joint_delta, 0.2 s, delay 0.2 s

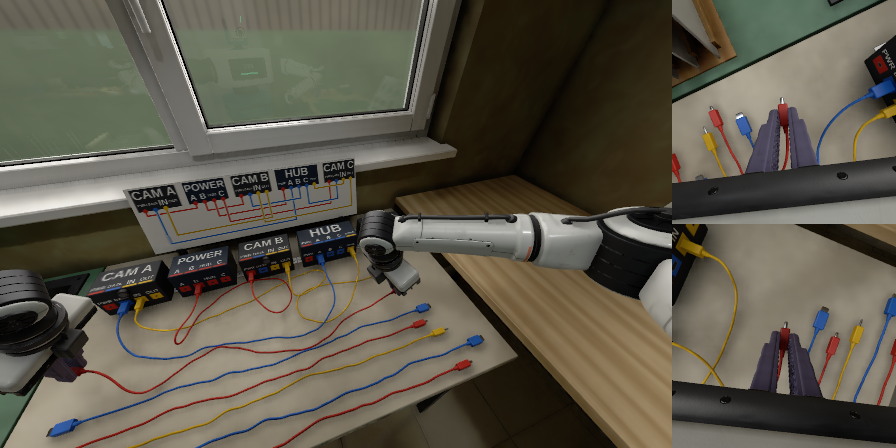R joints 85 18 -103 92 67 -91 131, 500 -121 65, 23 -31 -92, -80 -60 0, 12. L joints 62 100 -87 129 60 -83 132, 255 522 74, -4 39 -92, 99 10 0, 12. Torso joints 289. Base. Camera 154 7 562, 76 7 -65, 9 -100 0

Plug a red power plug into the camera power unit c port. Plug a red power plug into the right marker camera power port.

R521516502513480551334488 L504430533535473468423488 B500500500
